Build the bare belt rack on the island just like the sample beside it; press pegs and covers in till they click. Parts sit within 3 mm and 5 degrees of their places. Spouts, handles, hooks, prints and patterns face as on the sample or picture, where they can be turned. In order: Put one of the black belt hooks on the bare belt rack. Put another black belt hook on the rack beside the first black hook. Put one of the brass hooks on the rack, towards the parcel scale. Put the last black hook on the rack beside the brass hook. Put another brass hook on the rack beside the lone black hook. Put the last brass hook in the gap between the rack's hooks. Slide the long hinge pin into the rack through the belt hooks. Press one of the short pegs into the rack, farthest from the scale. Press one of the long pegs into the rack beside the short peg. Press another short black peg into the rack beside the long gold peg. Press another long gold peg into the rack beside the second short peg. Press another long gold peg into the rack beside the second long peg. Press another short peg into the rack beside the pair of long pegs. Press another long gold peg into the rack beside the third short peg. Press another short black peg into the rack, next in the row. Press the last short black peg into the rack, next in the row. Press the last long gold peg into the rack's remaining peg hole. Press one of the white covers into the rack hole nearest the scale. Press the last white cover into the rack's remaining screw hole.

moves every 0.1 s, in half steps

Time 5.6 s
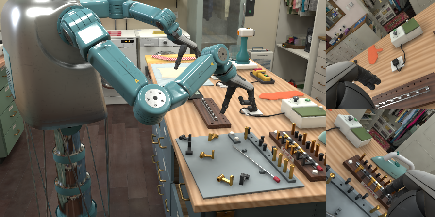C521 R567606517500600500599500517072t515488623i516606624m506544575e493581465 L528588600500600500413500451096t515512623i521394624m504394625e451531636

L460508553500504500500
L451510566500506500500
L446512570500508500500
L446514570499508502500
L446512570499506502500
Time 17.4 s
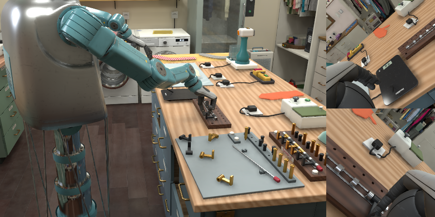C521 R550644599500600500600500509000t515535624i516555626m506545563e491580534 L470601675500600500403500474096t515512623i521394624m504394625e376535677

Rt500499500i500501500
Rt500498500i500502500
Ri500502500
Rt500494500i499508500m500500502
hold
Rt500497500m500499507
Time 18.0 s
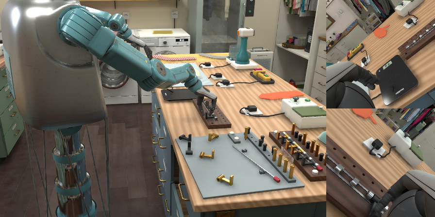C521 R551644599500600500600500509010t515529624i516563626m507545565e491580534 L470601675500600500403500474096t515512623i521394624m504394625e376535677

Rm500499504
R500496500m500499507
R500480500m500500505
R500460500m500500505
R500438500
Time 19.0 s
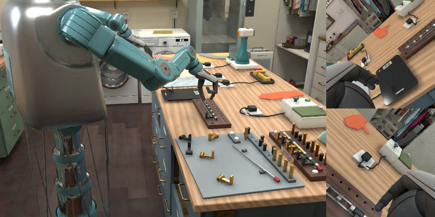C521 R550624599500600500600500509010t515529624i515564626m507543574e495578530 L470601675500600500403500474096t515512623i521394624m504394625e376535677

hold
R500500500
hold
B505504504
B513511510
B523519517
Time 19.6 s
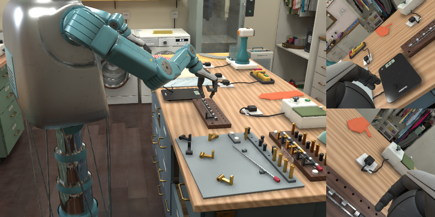C521 R551624603500600500599500510010t515529624i515564626m507543574e497578534 L469600678500600501404500473096t515512623i521394624m504394625e376535679

B531526524
B538533529
B543537533
B546540535
B547541537
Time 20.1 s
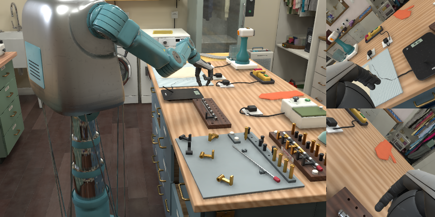C521 R552624653500600500597500523010t515529624i515564626m507543574e506578571 L462601716500600500408500461096t515512623i521394624m504394625e369535702

B546541536
B544538535
B541535532
B535530527
B528524521
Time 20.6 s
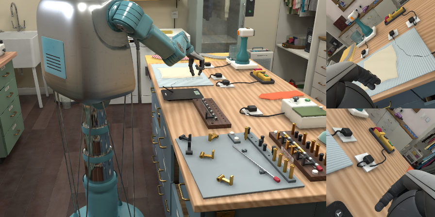C521 R547624696500600499594500534010t515529624i515564626m507543574e511578614 L450601748500600500413500451096t515512623i521394624m504394625e359535726

B520517515
B511509509
hold
hold
hold
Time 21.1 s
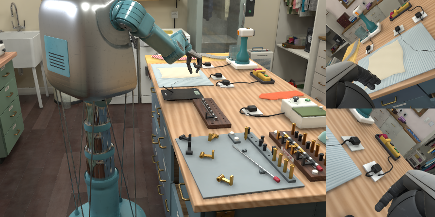C521 R545624706500600500593500537010t515529624i515564626m507543574e512578624 L447601756500600500415500448096t515512623i521394624m504394625e356535731

hold
hold
hold
hold
R502500477500508500500t500498501i500502500
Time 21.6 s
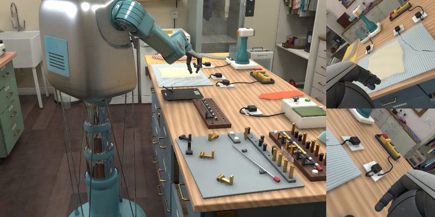C521 R545624706500600500593500536010t515529624i515564626m507543574e512578624 L447601756500600500415500448096t515512623i521394624m504394625e356535731

R503502453500516500500
R506502426500524500500t500499500
R504502405500530500500
R506504391500536500500
R505504389499538502500
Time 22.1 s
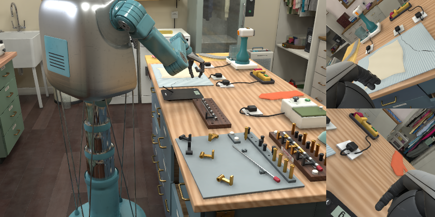C521 R546624683500600501599500510012t515528624i515566626m507544574e515587609 L447601756500600500415500448096t515512623i521394624m504394625e356535731

R504504387497538500500
R502504386497538500500e505526427
R503502385500538500500e503522426
R501502388499538502500e498520430
R499502408499532502500e474528450
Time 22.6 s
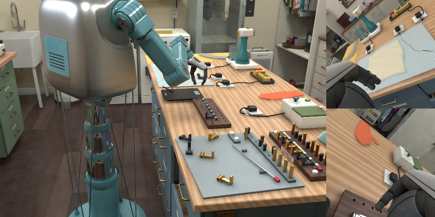C521 R547625656500600501598500479012t515528624i515566626m507544574e515595590 L447601756500600500415500448096t515512623i521394624m504394625e356535731

R500502424498526499500e426548477
R499504428497524500500e405552492
R497506414497530500500e403546492
R496504399498534499500e406536487
R494504388497538500500e414528483
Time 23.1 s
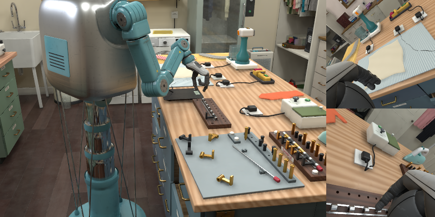C521 R546625630500600501587501451012t515528624i515566626m507544574e493606584 L447601756500600500415500448096t515512623i521394624m504394625e356535731

R493504385497538500500e426518480
R490506385498538499500e435512478
R489504387498540499500e443508477
R486504388497540500500e451506480
R484504388497538500500e453504479
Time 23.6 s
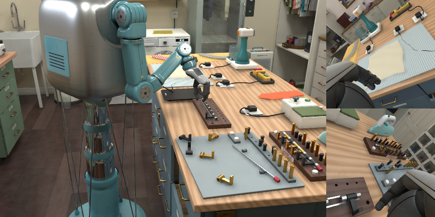C521 R543626602500600501567501426012t515528624i515566626m507544574e476610578 L447601756500600500415500448096t515512623i521394624m504394625e356535731

R481504388497538500500e457502477
R478504389500538500500e460498477
R475504389500538500500e463498476
R472504390497538500500
R469506392497538500500
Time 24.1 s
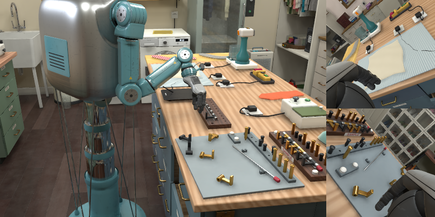C521 R536627569500600501534501406012t515528624i515566626m507544574e466609572 L447601756500600500415500448096t515512623i521394624m504394625e356535731

R469508395500536500500
R469510395500536500500e477492464
R469514398497536500500e482490453
R473520400497534500500e483488448
R474526406500532500500e483486451
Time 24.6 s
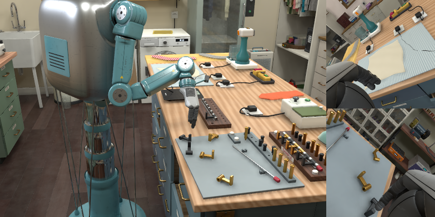C521 R529631544500600501505501400012t515528624i515566626m507544574e459607562 L447601756500600500415500448096t515512623i521394624m504394625e356535731

R479534429500526500500e484490471
R488538458497516500500e485492482
R494528481e491494489
R499512494e495498494
Re498500499
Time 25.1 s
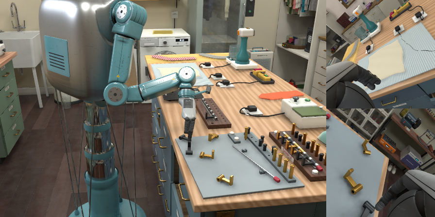C521 R526638533500600500492500400012t515528624i515566626m507544574e456605557 L447601756500600500415500448096t515512623i521394624m504394625e356535731

hold
hold
R500512500501502498500
R500528500e495498497
R499538502e494494484
R500538500e496494485
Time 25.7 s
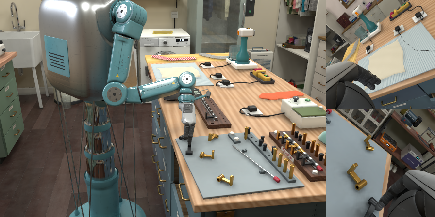C521 R526644534500600500491500400012t515528624i515566626m507544574e455605555 L447601756500600500415500448096t515512623i521394624m504394625e356535731

R500528500500502500500e498498496
hold
hold
Rt500501500i500498500
Rt500505500i500494500
hold
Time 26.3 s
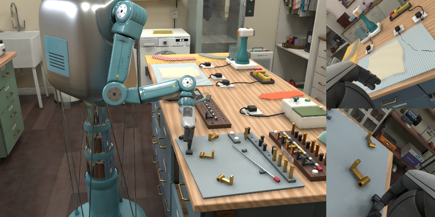C521 R526646533500600500490500401011t515528624i515565626m507544574e455604555 L447601756500600500415500448096t515512623i521394624m504394625e356535731

Rt500505500i500494500
Rt500504500i501494500
Rt500504500i501494500
Rt500504500i501493500
Rt500502500
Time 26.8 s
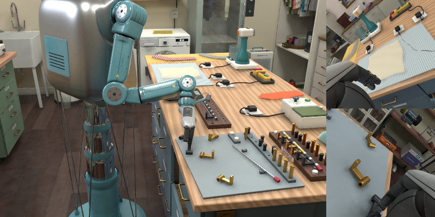C521 R526646533500600500490500401000t515535625i516556626m507544574e455604555 L447601756500600500415500448096t515512623i521394624m504394625e356535731

Rt501504499i501494498m500500499
Rt501509497i502490496m500500497
Rt501514495i502487494
Ri502488495m500500497
Rt501514495i502487495m500500497
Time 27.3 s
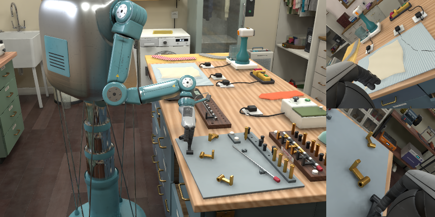C521 R526646533500600500490500401000t515536624i516554625m507544571e455604555 L447601756500600500415500448096t515512623i521394624m504394625e356535731

Rm500500497
Rt502513496i502486495m500500497
hold
R502486501m500500497
R502466501500498500500
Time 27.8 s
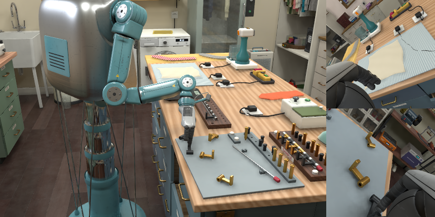C521 R526646534500600500490500401000t515536624i516554626m507544567e455604555 L447601756500600500415500448096t515512623i521394624m504394625e356535731

R510442510500490500500m500500497
R522426521500482500500
R534432531500474500500
R541450539502468501500m500501498e538508505
R545468544502466501500e535510513
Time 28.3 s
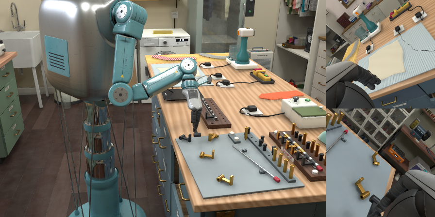C521 R532629540500600501509501400000t515536624i516554626m507544564e462605553 L447601756500600500415500448096t515512623i521394624m504394625e356535731

R546480545500464500500
R549490545498462499500
R549496545500462500500
R545500547500462500500
R541500549500462500500
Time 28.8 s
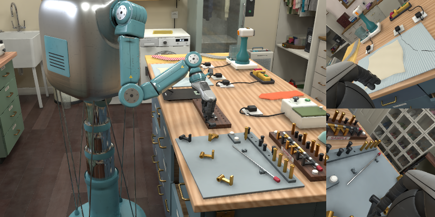C521 R545627552500600500542500409000t515536624i516554626m507545563e470605552 L447601756500600500415500448096t515512623i521394624m504394625e356535731

R536500550501462498500
R533500550501462498500e520496489
R526500553501462498500e519494487
R521500554502462501500
R515500555502462501500
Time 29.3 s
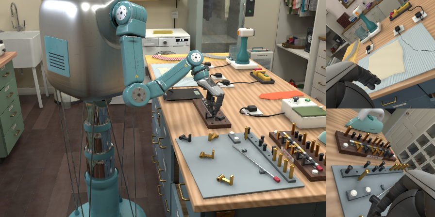C521 R553627566500600500571500429000t515536624i516554626m507545563e476604550 L447601756500600500415500448096t515512623i521394624m504394625e356535731

R511500557501462498500
R507498559501462498500
R502498560500462500500
R497500559500462500500
R493500561502462501500
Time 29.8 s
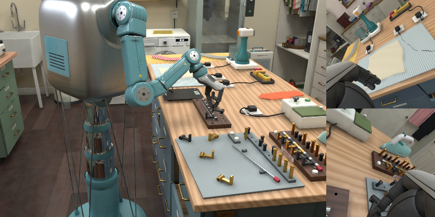C521 R555627582500600500591500459000t515536624i516554626m507545563e478604549 L447601756500600500415500448096t515512623i521394624m504394625e356535731

R489502564502464501500e510496493
R485502566501464498500
R485506563501462498500
R485510563502462501500
R486520561502464501500
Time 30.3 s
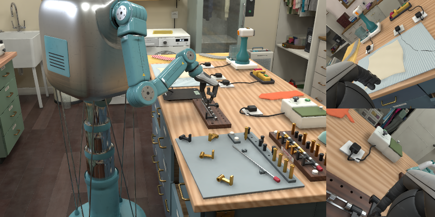C521 R552627597500600500599500489000t515536624i516554626m507545563e481603548 L447601756500600500415500448096t515512623i521394624m504394625e356535731

R487530560500466500500
R490538545500474500500
R494542525500486500500
R497532510503494500500
R498514503
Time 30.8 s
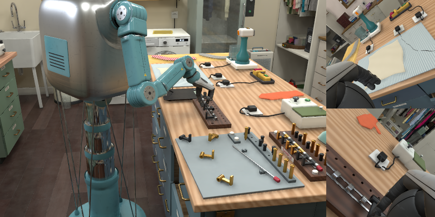C521 R549637609500600499599500512000t515536624i516554626m507545563e481603549 L447601756500600500415500448096t515512623i521394624m504394625e356535731

R500504500500500500500
Rt503514496
R501500498500500500500
R501500498500504500500
R501504498500510500500
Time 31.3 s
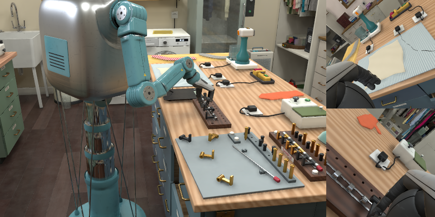C521 R549638609500600500599500511000t515536625i516554626m507545563e481603549 L447601756500600500415500448096t515512623i521394624m504394625e356535731

R501506498500510500500
R500506500
R500506500
R500506500
R500510500
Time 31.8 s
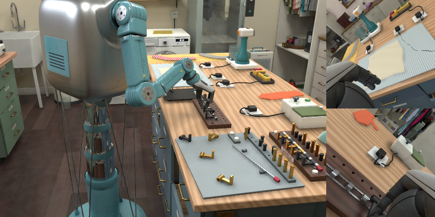C521 R549639609500600500600500507000t515536625i516554626m507545563e480604550 L447601756500600500415500448096t515512623i521394624m504394625e356535731

R500516500
R500520500
R500518500
R500512500
hold
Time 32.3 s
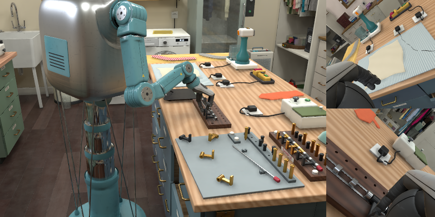C521 R549643609500600500600500507000t515536625i516554626m507545563e479604551 L447601756500600500415500448096t515512623i521394624m504394625e356535731

hold
Rt502512496i502488496
Rt501506498i501494498
R500502500t500499500i500500499
Rt500499500i500501500
Rt500499500i500502500
Rt501498500i500502500
Rt500496500i499504500
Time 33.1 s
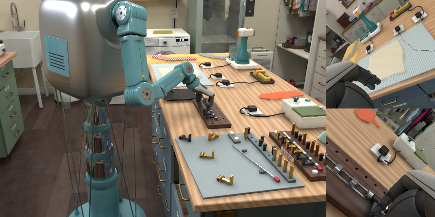C521 R549644609500600500600500507002t515534625i516556626m507545562e478604551 L447601756500600500415500448096t515512623i521394624m504394625e356535731

Rt500493500i499509500m500499505
Rt500496500m500499504
Ri500505500m500499508
Rm499500505
Rm499501504
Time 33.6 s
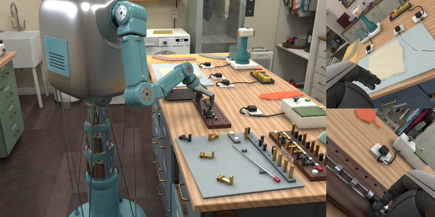C521 R549644609500600500600500507010t515529625i515565626m507543569e478604551 L447601756500600500415500448096t515512623i521394624m504394625e356535731

R500498500m500500502
R501484498t500499500i500501500m500500502
R502466494m500500502e513494492
R507448476500504500500m500500502e515490482
R513438453500508500500
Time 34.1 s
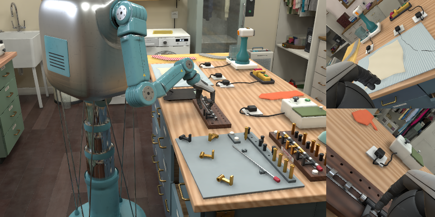C521 R550639608500600500600500507012t515528625i516566626m506544573e480603549 L447601756500600500415500448096t515512623i521394624m504394625e356535731

R518444429500512500500
R522460413500516500500
R525474402499518502500
R528484398499518502500
R529492393500520500500
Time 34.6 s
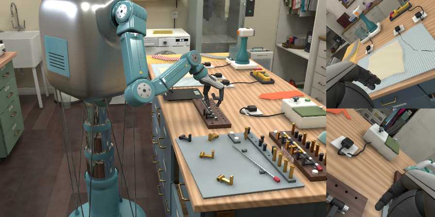C521 R555627586500600500600500493012t515528625i516566626m506543574e479598538 L447601756500600500415500448096t515512623i521394624m504394625e356535731

R527498392498520499500
R525500392498520499500e481478465
R523502391500520500500
R519500391500520500500
R511500390498518499500
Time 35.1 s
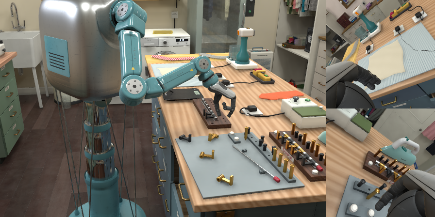C521 R562627557500600501597501475012t515528625i516566626m506543574e474593530 L447601756500600500415500448096t515512623i521394624m504394625e356535731

R507500390498518499500
R504500390500520500500
R500502390500520500500
R495502389498520499500
R491500391498520499500
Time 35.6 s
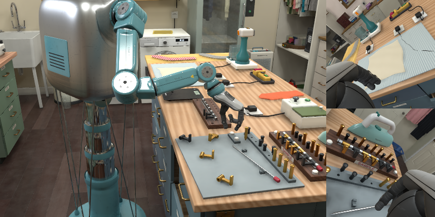C521 R563627524500600501590500457012t515528625i516566626m506543574e469588525 L447601756500600500415500448096t515512623i521394624m504394625e356535731

R489500391498520499500e489478480
R484502391499520502500
R481502391499518502500
R482506394498518499500
R481512396498518499500
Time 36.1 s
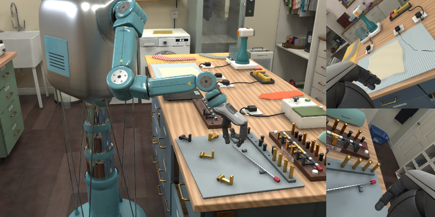C521 R559627495500600501581500442012t515528625i516566626m506543574e467583520 L447601756500600500415500448096t515512623i521394624m504394625e356535731

R482522401500518500500
R484532408500516500500
R489540433498512499500
R494542464497508500500
R498530486
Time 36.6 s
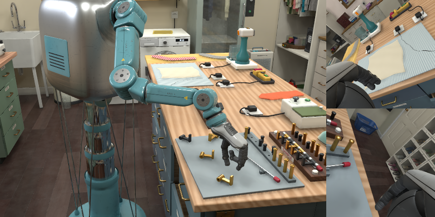C521 R555636475500600501573501432012t515528625i516566626m506543574e470582519 L447601756500600500415500448096t515512623i521394624m504394625e356535731

R500514497
hold
hold
R500516500
R500534500
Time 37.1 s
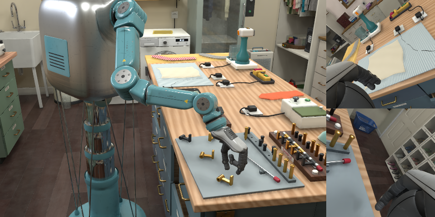C521 R555639474500600500573500432012t515528625i516566626m506543574e471583520 L447601756500600500415500448096t515512623i521394624m504394625e356535731

R500540500
R500536500
R500522500
hold
hold
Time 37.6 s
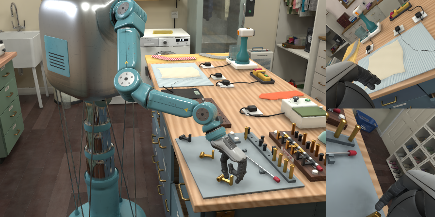C521 R555646474500600500573500432012t515528625i516566626m506543574e473585522 L447601756500600500415500448096t515512623i521394624m504394625e356535731

R500500500t500504500i500495500
Rt500506500i500493500
Rt500506500i500493500
Rt500506500i501493500
Rt500505500i501493500
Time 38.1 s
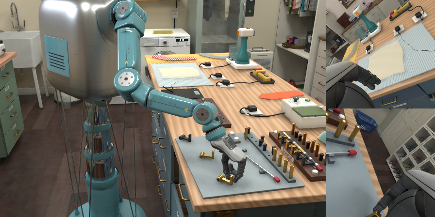C521 R555646474500600500573500432001t515535625i516557626m506544574e473585522 L447601756500600500415500448096t515512623i521394624m504394625e356535731

Rt500505499i501493499
Rt500503499
Rt500507497i501491496m500500499
Rt501513496i502487495m500500497
Rt501515495i502487495
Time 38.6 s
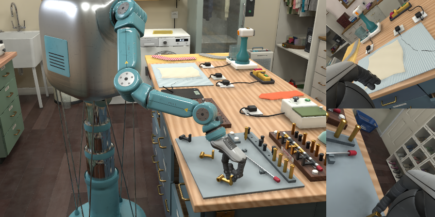C521 R555646474500600500573500432000t515536624i516554626m506544572e473585522 L447601756500600500415500448096t515512623i521394624m504394625e356535731

Rm500500497
R500496500m500500497
R499480502m500500497
R499460504500496500500
R499440519500488500500i502486495m500500497
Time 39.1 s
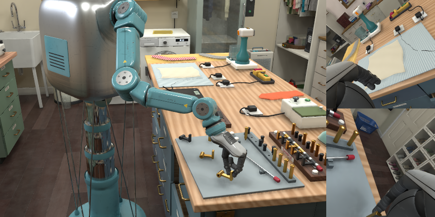C521 R555641475500600500574500433000t515537624i516555626m506544568e471584521 L447601756500600500415500448096t515512623i521394624m504394625e356535731

R499430533500478500500
R498440545500470500500
R497458549500466500500t502513496m500500497
R496472551502466501500
R496480554502464501500
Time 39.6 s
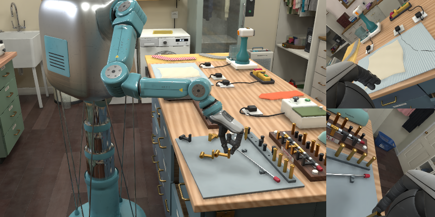C521 R554628488500600499590500457000t515536624i516554626m506544564e463579517 L447601756500600500415500448096t515512623i521394624m504394625e356535731

R495488555503464500500t502514495m500501499e478494499
R495492555501464498500e483506507
R497494557500462500500e488506506
R497498557500462500500
R497500557502462501500
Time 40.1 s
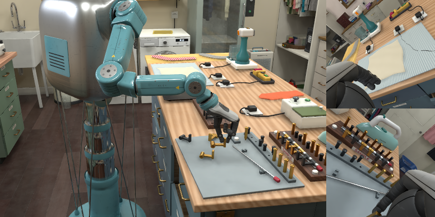C521 R553627503500600499600500490000t515537624i516554626m506545563e459578518 L447601756500600500415500448096t515512623i521394624m504394625e356535731

R497500557502462501500e496502502
R497498557500464500500e500514510
R495500555500464500500e501510508
R497500557502462501500
R495500555502462501500
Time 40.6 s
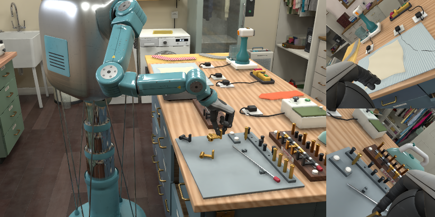C521 R552627518500600500597500525000t515537624i516554626m506545563e458579519 L447601756500600500415500448096t515512623i521394624m504394625e356535731

R495500555500462500500
R497498557501464498500
R497498557502464501500
R497498557502462501500
R497500557500462500500
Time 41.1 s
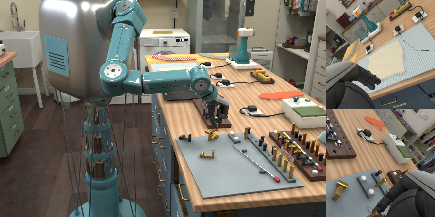C521 R551626533500600500582500557000t515537624i516554626m506545563e461578517 L447601756500600500415500448096t515512623i521394624m504394625e356535731

R497500557500462500500
R495500555502462501500
R495500555500464500500
R497500557500464500500
R497498557502462501500
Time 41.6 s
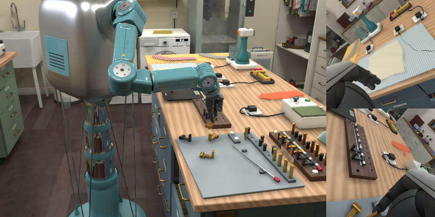C521 R550626549501600500558500582000t515537624i516554626m506545563e467577516 L447601756500600500415500448096t515512623i521394624m504394625e356535731

R497498557500462500500
R497500557500464500500
R497500557500464500500
R496498551502464501500
R497498532500478500500
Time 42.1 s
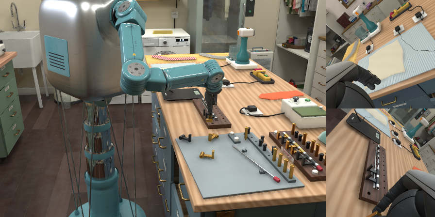C521 R549626563500600500528500596000t515537624i516554626m506545563e478577516 L447601756500600500415500448096t515512623i521394624m504394625e356535731

hold
hold
R500500500502500501500
hold
hold
